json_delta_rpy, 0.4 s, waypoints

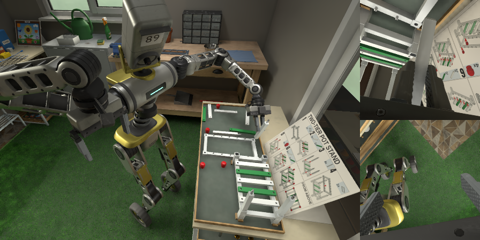R 247 -319 474, 0 0 -100, 0 -100 0, 110. L 493 352 162, 50 -51 -70, 71 70 -1, 16. Base. Camera 612 -463 844, -48 59 -66, 78 62 -1

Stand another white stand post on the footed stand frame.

{"right": {"position": {"x": 0.0, "y": -0.2, "z": 0.0}}, "left": {"position": {"x": 66.7, "y": -76.5, "z": 14.1}, "rotation": {"roll": -9.9, "pitch": -10.1, "yaw": -12.3}, "grip": 0.00}}
